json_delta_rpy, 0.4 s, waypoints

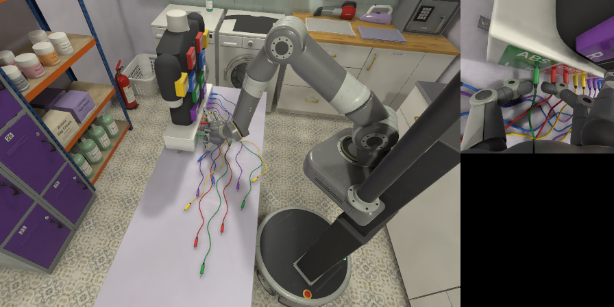R 635 288 42, 73 15 -66, 61 -58 54, 13, tips 0 -20 158, 30 123 158, 0 17 160, -30 124 158. Base. Camera -99 689 887, 51 -39 -76, -58 -82 3

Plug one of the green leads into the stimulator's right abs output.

{"arm": {"position": {"x": 0.0, "y": -1.2, "z": -1.2}, "rotation": {"roll": 0.0, "pitch": 0.0, "yaw": 0.1}, "grip": 0.06, "thumb": {"thumb_x": 0.0, "thumb_y": 3.7, "thumb_z": -0.1}, "index": {"index_x": 0.0, "index_y": 0.9, "index_z": -0.3}, "middle": {"middle_x": 0.0, "middle_y": -3.0, "middle_z": 0.0}, "ring": {"ring_x": 0.0, "ring_y": 0.3, "ring_z": -0.3}}}
